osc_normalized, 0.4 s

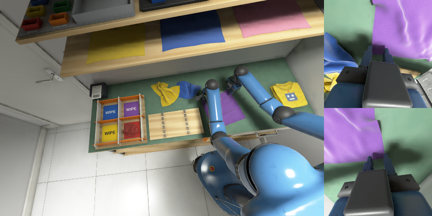R 600 3 37, -1 0 -100, 95 31 -1, 33. L 545 185 30, 0 0 -100, -99 -15 0, 33. Base. Camera 112 444 1044, 39 6 -92, -11 -99 -11

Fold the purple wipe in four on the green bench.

[0.004, 0.000, -0.110, -0.004, 0.007, 0.006, 0.30, 0.002, 0.003, -0.067, 0.000, 0.000, 0.000, 0.29, 0.000, 0.000, 0.000]
